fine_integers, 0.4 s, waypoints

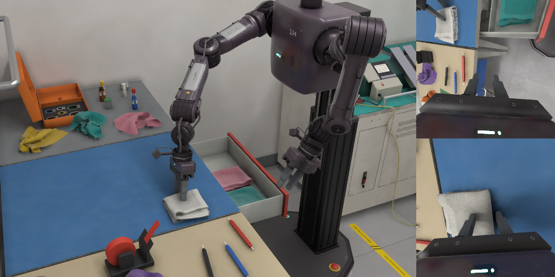R 582 102 804, 17 24 -95, 0 -97 -25, 47. L 304 302 891, 50 -8 -86, -87 0 -50, 32. Base. Camera 1004 1278 1744, -35 -79 -50, -91 41 -1
58159,10225,80360,-28806,278,-2516,4651,30427,30175,89071,-19388,19749,-6027,3230,0,0,0

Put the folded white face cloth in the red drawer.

58205,10532,80170,-28177,355,-2413,3151,30395,30121,89094,-19390,19750,-6025,3230,-17,-8,1
